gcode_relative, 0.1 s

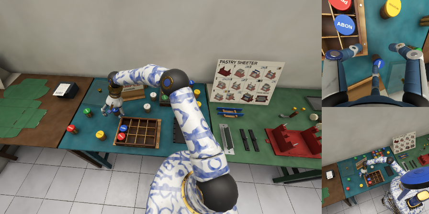R 429 471 115, -17 26 -95, 51 85 14, 71, tips 0 -43 146, 38 22 147, -37 22 146. Base. Camera 13 157 794, 58 5 -81, 8 -100 0

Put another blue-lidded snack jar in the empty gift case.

G91 G1 X14.3 Y8.6 Z-1.9 A-0.1 B0.0 C-2.7 S70.4
